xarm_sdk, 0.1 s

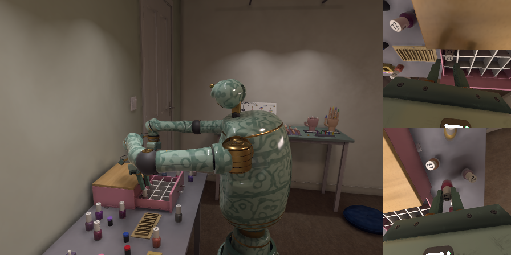R 570 -251 114, 1 0 -100, 0 -100 -1, 20. L 503 66 114, -29 8 -95, -24 -97 -1, 31. Base. Camera 97 1113 661, 17 -96 -23, -98 -18 1
right.set_servo_cartesian([569.6, -250.7, 114.4, -179.7, -0.8, -0.2])
right.set_gripper_position(151)
left.set_servo_cartesian([502.7, 65.7, 114.4, -179.4, 17.7, -13.8])
left.set_gripper_position(237)
base.move(0.0, 0.0, 0.0)

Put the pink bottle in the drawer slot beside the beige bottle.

right.set_servo_cartesian([566.6, -241.0, 167.7, -179.8, -0.6, -0.1])
right.set_gripper_position(0)
left.set_servo_cartesian([467.9, 81.6, 130.9, -179.4, 16.1, -10.8])
left.set_gripper_position(260)
base.move(-0.1, 0.0, 0.0)
